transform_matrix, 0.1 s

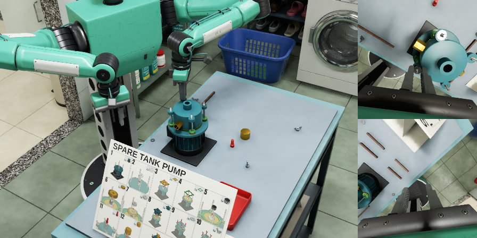R 519 -264 260, -1 -1 -100, -17 -98 1, 38. L 471 38 218, 0 0 -100, 73 -69 0, 16. Base. Camera 1564 -676 1123, -67 42 -61, 56 83 -4
right matrix: 0.985 -0.174 -0.011 0.519 -0.174 -0.985 -0.008 -0.264 -0.009 0.010 -1.000 0.260; gripper: 0.038
left matrix: 0.687 0.726 0.002 0.471 0.726 -0.687 0.004 0.038 0.004 -0.001 -1.000 0.218; gripper: 0.016
base: 0.000 0.000 0.000

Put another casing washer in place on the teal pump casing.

right matrix: 0.985 -0.174 -0.011 0.520 -0.174 -0.985 -0.008 -0.264 -0.010 0.010 -1.000 0.259
left matrix: 0.687 0.726 0.002 0.470 0.726 -0.687 0.005 0.038 0.005 -0.002 -1.000 0.212; gripper: 0.028
